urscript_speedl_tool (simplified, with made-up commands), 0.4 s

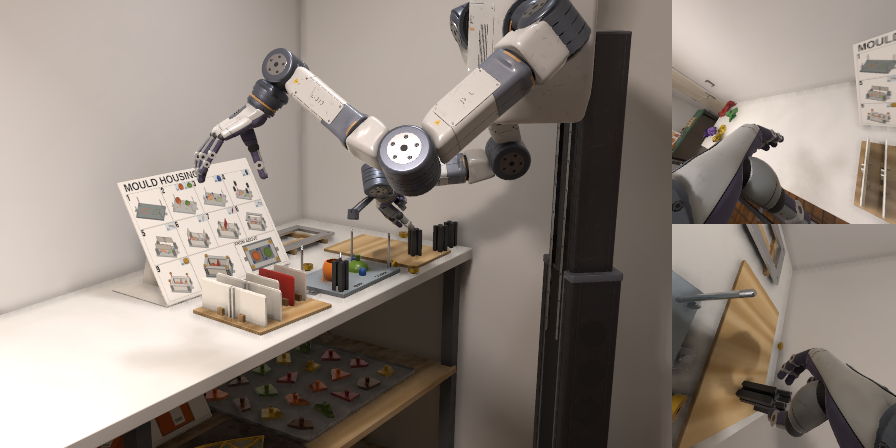R 182 568 2236, 66 71 24, -34 0 94, 42, tips 14 18 125, 24 75 125, 6 75 125, -10 40 66, -22 39 59. L -199 325 1663, 0 100 0, 99 0 14, 96, tips 15 12 123, 21 -106 124, 4 -106 125, -13 -107 122, -28 -104 102. Base. Camera 666, 0 25 97, 100 0 0

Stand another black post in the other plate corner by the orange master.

right: speedl(in_tool([0.003, -0.001, 0.080, 0.00, 0.00, 0.00]), a=5)
right: rq_move(169)
right: set_thumb([0.002, 0.015, 0.000])
right: set_index([0.000, -0.013, 0.000])
right: set_middle([0.000, -0.013, 0.000])
right: set_ring([0.000, 0.000, 0.000])
right: set_little([0.000, 0.000, 0.000])
left: speedl(in_tool([0.000, 0.000, 0.000, 0.00, 0.00, 0.00]), a=5)
left: rq_move(0)
left: set_thumb([0.000, 0.000, 0.000])
left: set_index([0.000, 0.000, 0.000])
left: set_middle([0.000, 0.000, 0.000])
left: set_ring([0.000, 0.000, 0.000])
left: set_little([0.000, 0.000, 0.000])
set_base([0.000, 0.000, 0.000])
